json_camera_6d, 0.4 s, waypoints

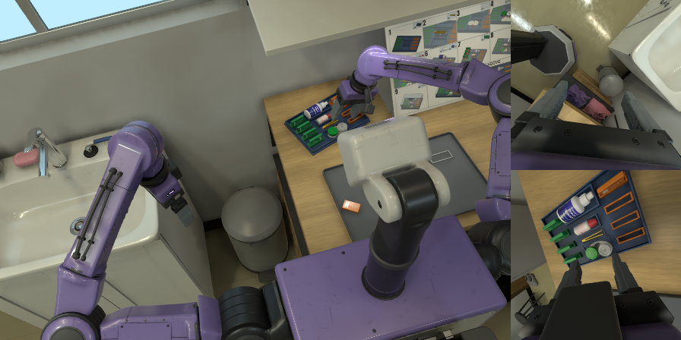R 259 -165 1218, -18 50 85, 95 -13 28, 54. L -177 76 891, 14 56 82, -69 -54 48, 93. Base. Camera 1827, -14 -56 -82
{"right": {"position": [0.259, -0.165, 1.218], "rotation": [-0.248, -0.856, 0.453, 0.951, -0.127, 0.281], "gripper": 0.054}, "left": {"position": [-0.177, 0.076, 0.891], "rotation": [-0.713, 0.630, -0.306, -0.687, -0.542, 0.484], "gripper": 0.093}, "base": [0.000, 0.000, 0.000]}

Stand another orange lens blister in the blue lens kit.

{"right": {"position": [0.257, -0.053, 1.142], "rotation": [0.082, -0.464, 0.882, 0.973, 0.228, 0.030], "gripper": 0.054}, "left": {"position": [-0.177, 0.076, 0.891], "rotation": [-0.713, 0.630, -0.306, -0.687, -0.542, 0.483], "gripper": 0.093}, "base": [0.000, 0.000, 0.000]}
